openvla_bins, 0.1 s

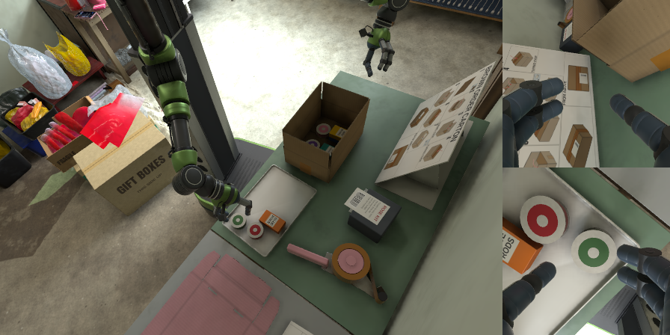R -50 155 1031, 27 59 76, -96 19 19, 58, tips 0 -38 145, 12 37 147, -12 37 146. L 442 -347 1091, -10 99 -9, -33 5 94, 44, tips 0 31 145, 12 -29 146, -12 -30 146. Base. Camera 1007, -16 -53 -84

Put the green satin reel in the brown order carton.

128 128 128 128 128 128 117 128 128 128 128 128 128 128 128 128 128 128 128 128 128 128 89 128 128 128 128 128 128 128 128 128 128 128 128
